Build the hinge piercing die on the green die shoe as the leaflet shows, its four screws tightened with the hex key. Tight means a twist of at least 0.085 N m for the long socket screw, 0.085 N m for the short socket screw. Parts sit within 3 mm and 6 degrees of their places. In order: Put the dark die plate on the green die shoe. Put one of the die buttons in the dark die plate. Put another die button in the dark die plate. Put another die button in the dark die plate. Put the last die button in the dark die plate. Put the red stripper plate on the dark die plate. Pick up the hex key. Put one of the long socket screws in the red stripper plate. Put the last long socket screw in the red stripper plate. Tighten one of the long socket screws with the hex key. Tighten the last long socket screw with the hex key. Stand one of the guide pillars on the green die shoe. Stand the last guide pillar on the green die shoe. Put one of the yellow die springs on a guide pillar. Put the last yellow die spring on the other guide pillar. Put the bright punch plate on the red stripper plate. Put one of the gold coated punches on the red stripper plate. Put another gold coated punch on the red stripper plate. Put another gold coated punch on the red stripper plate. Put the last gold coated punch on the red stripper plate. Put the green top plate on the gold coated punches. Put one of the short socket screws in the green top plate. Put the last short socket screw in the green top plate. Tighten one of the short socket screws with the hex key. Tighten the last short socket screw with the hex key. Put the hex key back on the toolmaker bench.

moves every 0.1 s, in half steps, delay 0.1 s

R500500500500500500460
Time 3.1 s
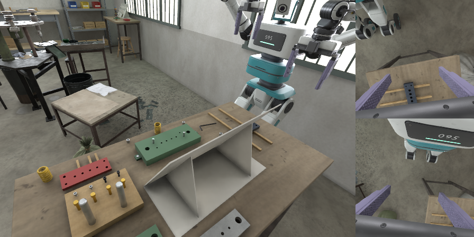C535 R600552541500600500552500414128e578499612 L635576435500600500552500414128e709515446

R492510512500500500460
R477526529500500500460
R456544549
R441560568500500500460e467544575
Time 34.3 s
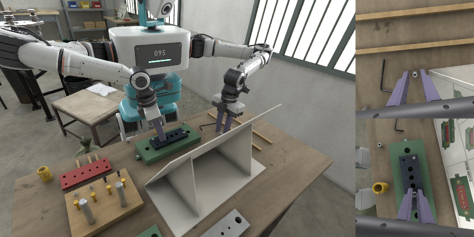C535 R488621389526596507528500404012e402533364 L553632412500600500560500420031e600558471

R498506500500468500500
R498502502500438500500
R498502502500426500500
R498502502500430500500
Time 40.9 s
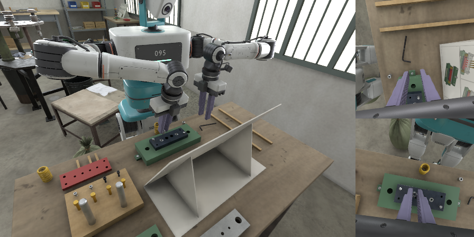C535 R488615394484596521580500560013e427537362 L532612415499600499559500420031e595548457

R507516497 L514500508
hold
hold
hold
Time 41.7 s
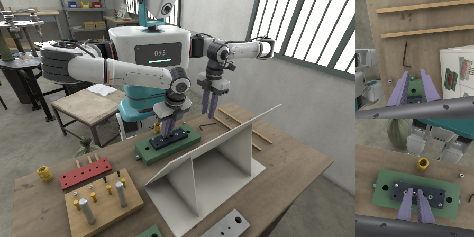C535 R491620393485597521580499560013e430540362 L536611418500600500559500420031e597549462

R500514498
hold
hold
R498506498500468500500
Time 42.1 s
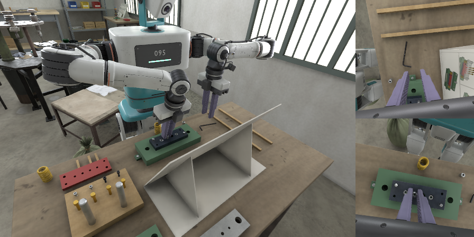C535 R491622393485597521580499560013e430541362 L536611418500600500559500420031e597549462

R498502498500438500500
R498502498498426502500e536498508
R498502498500430500500
R500504498500456500500
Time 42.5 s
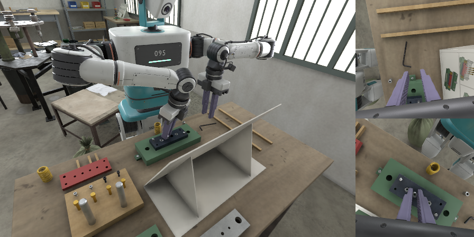C535 R491622393477597513548500588013e435542363 L536611418500600500559500420031e597549462

R500506500500484500500
R500508500
hold
hold
R500504498500468500500
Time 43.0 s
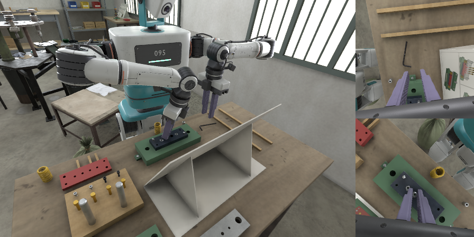C535 R491622393476597510537500593012e437542363 L536611418500600500559500420031e597549462

R500502498500438500500
R498500498500428500500e518492507
R500500498500432500500
R500502498500458500500
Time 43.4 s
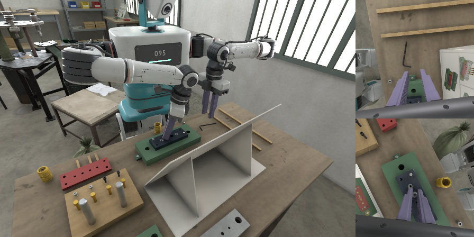C535 R491622392474597499494500600012e440541364 L536611418500600500559500420031e597549462

R500506500500486500500
hold
R500502500500500500500
hold
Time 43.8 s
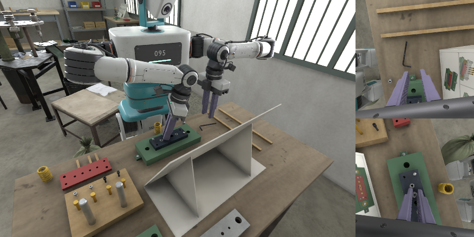C535 R491623392474597495482500598012e441541365 L536611418500600500559500420031e597549462

hold
R500500500500500500510
hold
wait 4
R496488499498508500500
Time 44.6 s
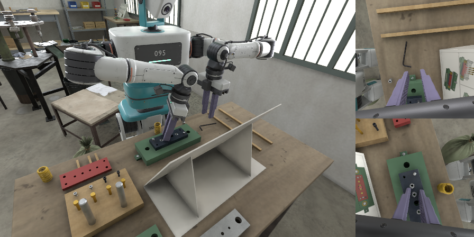C535 R491623392474597495481500598022e441541365 L536611418500600500559500420031e597549462

R491468496494522499500
R470460483487546496500 L491506504502500498500
R440470464479572494500 L474516515505500493500e484490466
R418488452472592493500 L454530527508500488500
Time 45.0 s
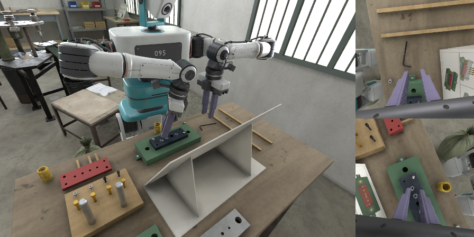C535 R489618391474597495494503600022e437538364 L536611418500600500560500420031e596549461

R407504446470602493500e402478496 L438542536511500484500
R404512445470606491500e394484501 L429548544515500481500
R402516445470606489500e387494507 L427548544515498481500
R402516445470604489500e391504514 L436542538512498486500
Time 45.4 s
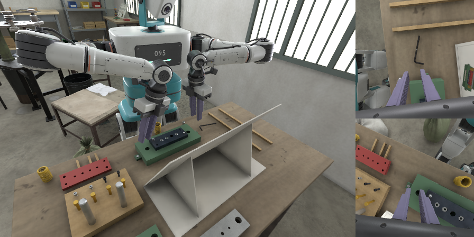C535 R471617380476597492560521577022e415533363 L525619424510599507559500420031e586548443

R402516445472604489500e392512522 L455530529508500490500
R404516445472606489500e393518528 L473516517505500495500
R404516445472606489500e396526534 L489506506
R404516445471604487500e400528543
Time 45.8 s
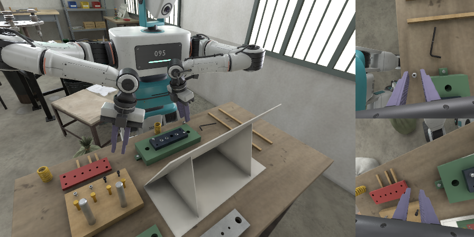C535 R447621367478597489597522495022e390535368 L512627432521597515560499420031e572552429

R407514446471600487500 L500500500
R421512456477584488500
R443510468484562493500
R466506480489538496500
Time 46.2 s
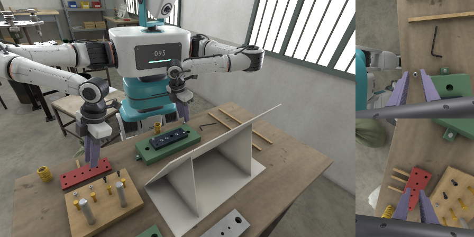C535 R428624355479597487569505428022e369543378 L512627432521597515560500420031e572552429

R486502490494516499500
hold
hold
hold
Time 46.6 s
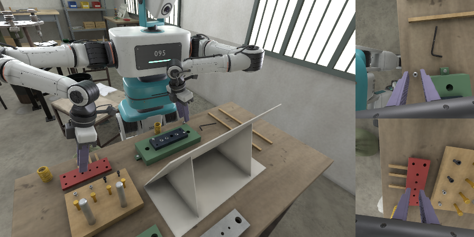C535 R423625353479597485555500417022e366545380 L512627432521597515560500420031e572552429

hold
L502510500
L502522500
L500524500
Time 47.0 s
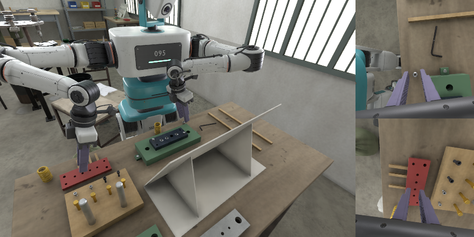C535 R423625353479597485556500417022e366545380 L512628432521597515560500420031e572552429

L500520500
L500512500
hold
hold
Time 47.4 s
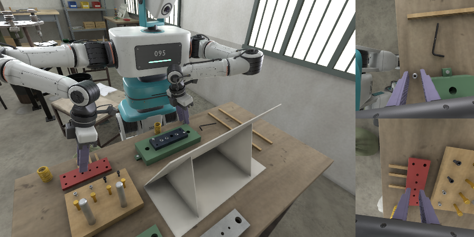C535 R423625353479597485556500417022e366545380 L512632432521597515560500420031e572555429

hold
L500500500500502500469
hold
hold
hold
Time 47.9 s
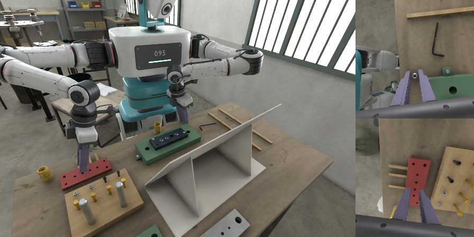C535 R423625353479597485556500417022e366545380 L512632432521597515559500420020e572555429

hold
hold
L500484498
L499458496
L492438479
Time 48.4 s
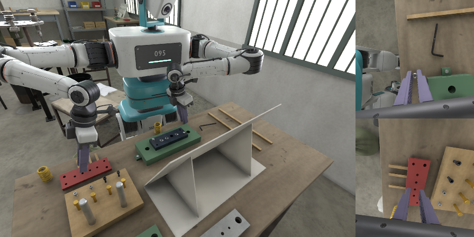C535 R423625353479597485556500417022e366545380 L512630432521597515559500420013e572554429

L478428449
L466438417
L456462394
L455484388
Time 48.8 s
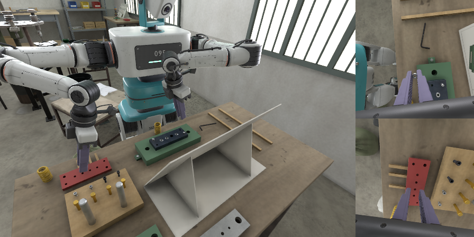C535 R423625353478597485556500417022e366545380 L507616418521597516560500420013e567547426

L455498390
L465512413
L480526449
L492528477
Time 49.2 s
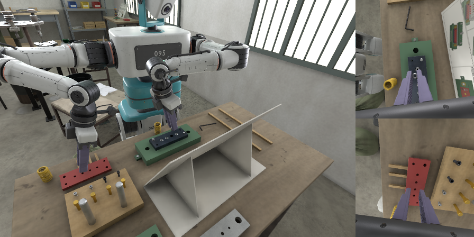C535 R423625353478597485556500417022e366545380 L498616398521596516560501420013e553547419

L499516492
hold
hold
hold
R500500500500500500540
